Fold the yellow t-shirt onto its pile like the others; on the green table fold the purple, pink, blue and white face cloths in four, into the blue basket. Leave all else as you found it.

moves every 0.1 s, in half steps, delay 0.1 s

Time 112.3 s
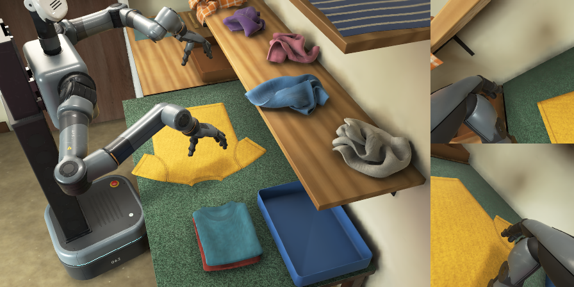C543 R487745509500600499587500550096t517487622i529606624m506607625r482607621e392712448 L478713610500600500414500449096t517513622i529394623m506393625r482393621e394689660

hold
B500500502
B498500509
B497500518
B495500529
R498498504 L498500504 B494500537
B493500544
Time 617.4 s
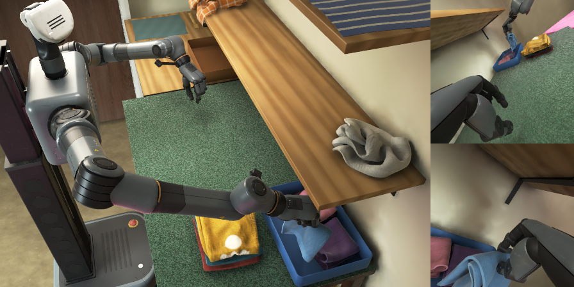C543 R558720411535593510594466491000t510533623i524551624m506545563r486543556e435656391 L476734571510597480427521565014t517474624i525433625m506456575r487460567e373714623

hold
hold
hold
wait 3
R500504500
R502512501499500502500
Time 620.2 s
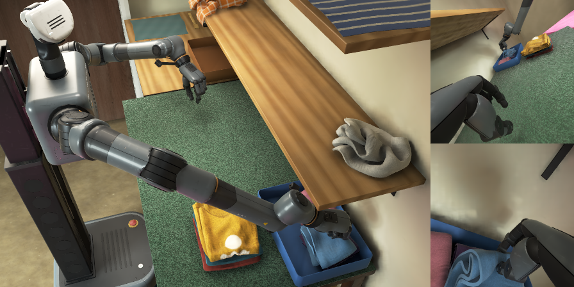C543 R585748419527596508596474491000t510533623i524551623m506545563r486543556e466673417 L476734571510597480427521565014t517474624i525433625m506456575r487460567e373713623

hold
hold
hold
R500500500
hold
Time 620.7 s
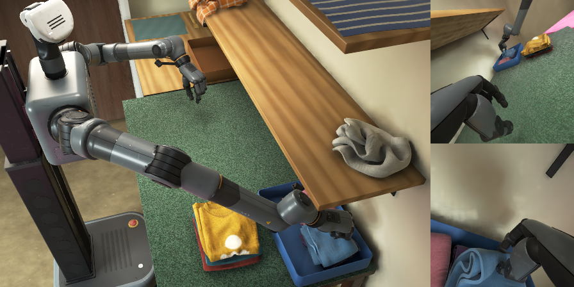C543 R586749420527596508596474490000t510533623i524551623m506545563r486543556e468674419 L476734571510597480427521565014t517474624i525433625m506456575r487460567e373714623

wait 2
R502498501i499487494
R504498500t508510498i500496498m500499503r500499503
R506498502t507497500i501510501m500500506r500499505
R506498502t507490501i502518502m500498509r500498509
R506498502t507489501i502518501m500499508r500498507
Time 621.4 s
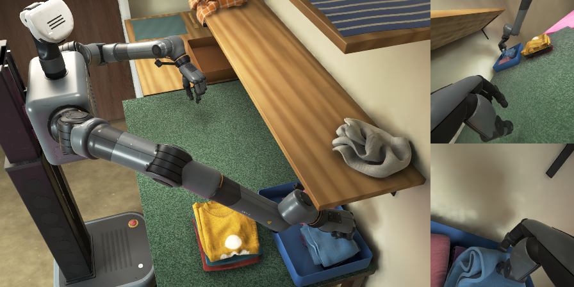C543 R587749420527596508596474490001t511532623i524555624m506544566r487542559e469675421 L476734571510597480427521565014t517474624i525433625m506456575r487460567e373714623

R506498500t504490500i501514500m500500505r500499505
R506498502t501496500i500505500m500501503
R506498502t500499500i500499500
R504490500499500497500t499501500
R506482502500500496500
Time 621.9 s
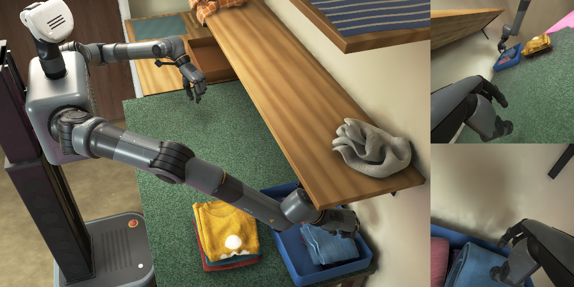C543 R589749420527596508596474490021t518521624i526573625m506544575r487540566e470675424 L476734571510597480427521565014t517474624i525433625m506456575r487460567e373714623

R504478502502500496500
R504476502502500496500
R497476501502500494500
R489472500502500494500
R486468498503500493500
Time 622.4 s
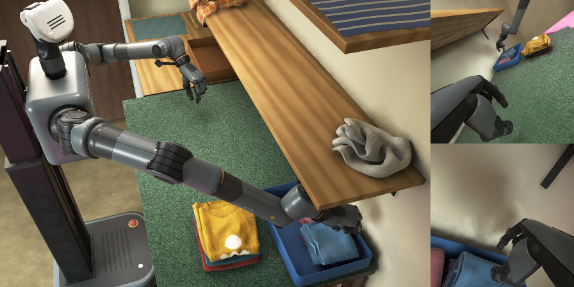C543 R590743421531595509595470490020t517521623i526571625m506544575r487540566e468673420 L476734571510597480427521565014t517474624i525433625m506456575r487460567e373714623

R481468499503500493500
R467470495502500494500
R452472496502498496500
R445472493502498496500
R443474492502498496500
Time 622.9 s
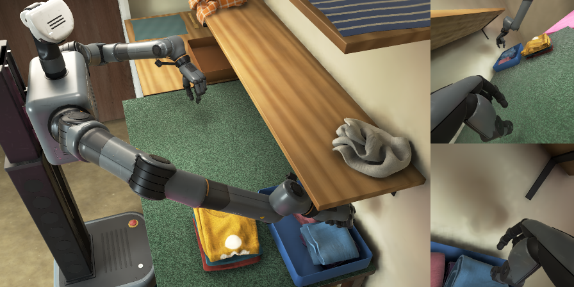C543 R582734420536593510593465490019t517521623i526571625m506544575r487540566e458670406 L477734571509597480427521565014t517474624i525433625m506456575r487460567e373714623

R443476492502498496500
R449476492502498496500
R469486496501498498500
hold
hold
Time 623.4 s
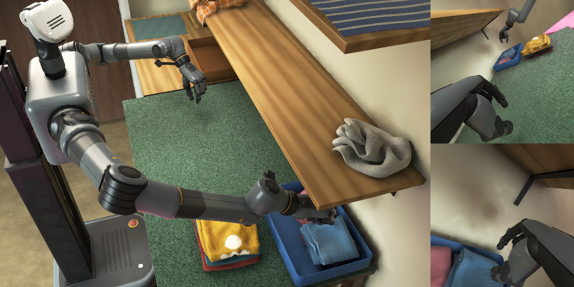C543 R569727418540591511592461491019t517521623i526571625m506544575r487540566e445666395 L476734571510597480427521565014t517474624i525433625m506456575r487460567e373714623

hold
hold
R498498499
R494498498
R486498497500498500500
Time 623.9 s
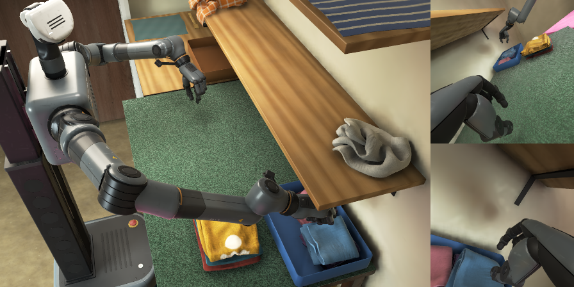C543 R569728418539591511592461491019t517521623i526571625m506544575r487540566e445666395 L476734571510597480427521565014t517474624i525433625m506456575r487460567e373714623

R474496494498496499500
R464494492
R454492490498496499500
R445488491496494498500
R437480490496492498500
